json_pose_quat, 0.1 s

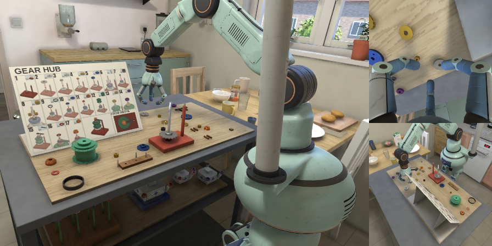R 579 3 84, 0 0 -100, 91 41 0, 47, tips 0 -31 133, 27 16 133, -27 16 133. Base. Camera -295 715 466, 62 -68 -39, -71 -70 8
{"arm": {"position": [0.579, 0.003, 0.084], "rotation": [0.001, -0.545, -0.839, -0.001], "gripper": 0.047, "thumb": [0.000, -0.031, 0.133], "index": [0.027, 0.016, 0.133], "middle": [-0.027, 0.016, 0.133]}, "base": [0.000, 0.000, 0.000]}

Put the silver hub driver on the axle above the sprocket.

{"arm": {"position": [0.613, 0.008, 0.069], "rotation": [-0.004, -0.545, -0.838, -0.003], "index": [0.027, 0.015, 0.133]}}
